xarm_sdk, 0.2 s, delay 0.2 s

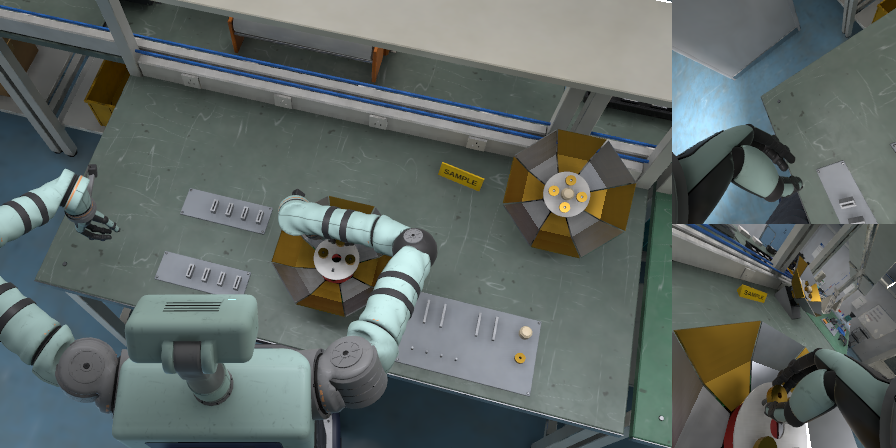R 440 -211 127, 1 0 -100, 0 -100 0, 18, tips 12 23 105, 20 53 106, 5 55 105. L 429 321 217, -1 -60 -80, 15 -80 59, 16, tips 13 -25 105, 20 -54 105, 6 -54 106. Base. Camera -234 -222 1718, 41 1 -91, 0 -100 -1
right.set_servo_cartesian([440.3, -210.6, 127.3, 179.8, -0.4, -0.1])
right.set_gripper_position(189)
right.move_thumb(12.3, 23.2, 104.7)
right.move_index(20.4, 52.8, 105.6)
right.move_middle(5.2, 54.6, 105.0)
left.set_servo_cartesian([428.7, 320.8, 216.8, 143.9, 5.7, 6.6])
left.set_gripper_position(174)
left.move_thumb(12.6, -24.9, 104.7)
left.move_index(20.3, -53.9, 105.4)
left.move_middle(5.6, -54.1, 105.7)
base.move(0.0, 0.0, 0.0)

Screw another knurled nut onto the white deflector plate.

right.set_servo_cartesian([441.7, -209.5, 115.5, 179.8, -1.0, 0.0])
right.set_gripper_position(33)
right.move_thumb(14.1, 35.1, 101.8)
right.move_index(19.1, 46.0, 103.6)
right.move_middle(5.1, 49.9, 103.3)
left.set_servo_cartesian([428.7, 320.9, 216.8, 143.9, 5.7, 6.6])
left.set_gripper_position(177)
left.move_thumb(12.7, -24.7, 104.7)
left.move_index(20.2, -53.1, 105.4)
left.move_middle(5.5, -53.7, 105.7)
